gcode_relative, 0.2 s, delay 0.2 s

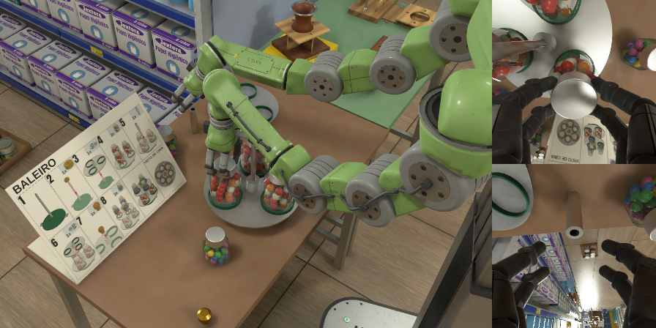R 756 -321 133, 45 -19 -87, 39 92 0, 66, tips 18 -41 147, 18 41 147, -18 41 147, -18 -41 147. L 548 -55 178, 0 0 -100, 5 100 0, 38, tips 19 27 146, 18 -27 146, -18 -26 146, -18 26 147. Base. Camera 206 823 1197, 21 -65 -73, -95 -31 0

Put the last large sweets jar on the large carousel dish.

T1 G91 G1 X0.0 Y0.0 Z0.0 A0.0 B0.0 C0.0 S66.8
T2 G91 G1 X0.2 Y-0.1 Z-1.1 A0.0 B0.0 C0.0 S23.6
